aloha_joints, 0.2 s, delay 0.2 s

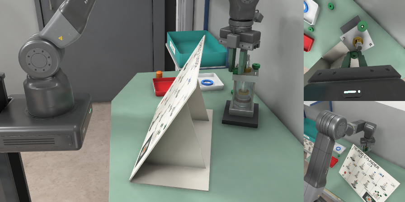R joints -5 44 67 0 69 140, 647 -11 176, 0 0 -100, 71 -70 0, 21. Torso joints 502. Base. Camera 373 -956 531, 1 90 -44, 100 -2 -2
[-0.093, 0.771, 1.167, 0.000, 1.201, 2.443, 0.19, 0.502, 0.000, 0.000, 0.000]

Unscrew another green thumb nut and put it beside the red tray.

[-0.093, 0.772, 1.166, 0.001, 1.202, 1.468, 0.00, 0.502, 0.000, 0.000, 0.000]
